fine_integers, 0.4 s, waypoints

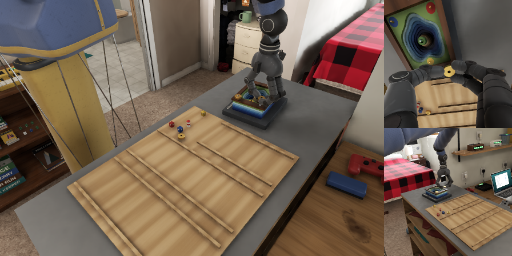R 845 40 958, 0 1 -100, 86 -52 -1, 12, tips 0 -19 158, 15 16 160, -15 16 160. Camera 953 -728 1438, -35 69 -63, 91 42 -4
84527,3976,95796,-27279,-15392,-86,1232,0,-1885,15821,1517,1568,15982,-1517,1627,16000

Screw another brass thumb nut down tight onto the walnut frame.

84528,4071,95039,-27346,-15305,-95,0,0,-1490,15659,1517,1276,15838,-1517,1358,15855
